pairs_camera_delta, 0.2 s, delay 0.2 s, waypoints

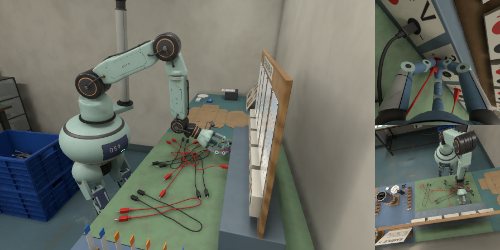R 185 114 993, 88 48 -4, -2 -5 -100, 7, tips 0 -13 146, 5 3 142, -12 9 146. Base. Camera 556, -1 -92 -40

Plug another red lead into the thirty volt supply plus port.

position x=-35 y=-40 z=+16 rotation rx=+0.4 ry=-13.7 rz=-0.8 grip=+23 thumb thumb_x=+0 thumb_y=-10 thumb_z=+0 index index_x=+14 index_y=+7 index_z=+4 middle middle_x=-8 middle_y=+4 middle_z=+0 | base forward=-1 left=+0 turn_left=+0.0
